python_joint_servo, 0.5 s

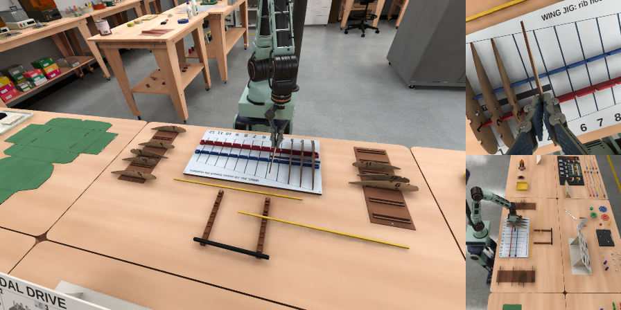R joints -34 8 -17 127 2 46 20, 364 108 80, 0 -2 -100, -6 -100 2, 3. Torso joints 412. Base. Camera 1010 140 611, -70 -23 -68, -25 97 -7
arm.servo_j([-0.601, 0.133, -0.295, 2.221, 0.033, 0.801, 0.341])
arm.gripper.move(0.003)
torso.move(0.412)
base.move(0.000, 0.000, 0.000)

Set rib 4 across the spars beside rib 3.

arm.servo_j([-0.617, 0.154, -0.264, 2.224, 0.059, 0.771, 0.317])
arm.gripper.move(0.000)
